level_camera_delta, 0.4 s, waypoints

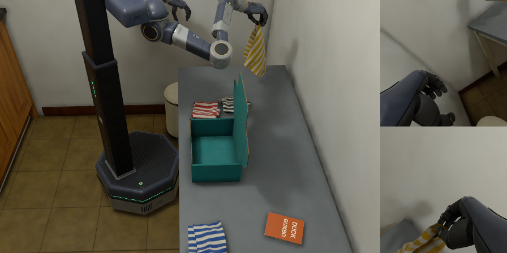R 320 911 1670, 30 95 9, 91 -32 26, 0, tips 16 44 122, 21 58 125, 4 58 124, -13 55 122, -28 57 109. L -53 1102 2066, 14 99 1, -99 14 -5, 43, tips 15 -18 124, 21 -76 125, 4 -76 125, -12 -76 122, -27 -78 109. Base. Camera 2044, 0 69 72, 100 0 0

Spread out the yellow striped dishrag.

R489484507501490497501t500505498i500495498m500499499r500500500l500500500 L500500500500500500501t500500500i500500500m500500500r500500500l500500500 B500500500
